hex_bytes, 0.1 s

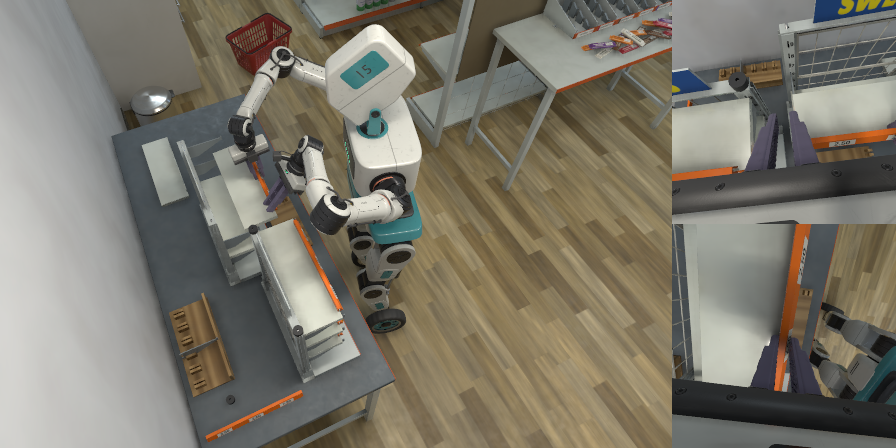R -296 1377 1106, 9 100 4, 90 -9 42, 16. L -230 1289 905, -56 78 -27, -42 0 91, 18. Base. Camera 1709, -1 84 54, 100 1 0

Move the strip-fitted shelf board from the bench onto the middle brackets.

8037AB7F7800800800FFF800800800800800800DBC800800800
